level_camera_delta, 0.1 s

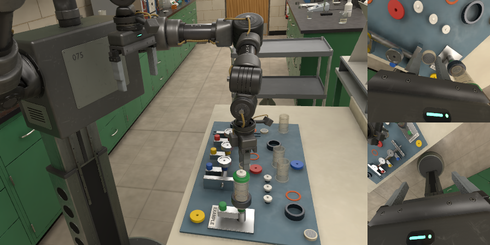R -136 242 723, 0 100 0, -55 0 -83, 110. L 146 591 810, 1 100 0, 11 0 -99, 34. Camera 738, -4 46 89, 100 9 0

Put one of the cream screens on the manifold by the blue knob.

R500499499500500500500 L472502550500500501491
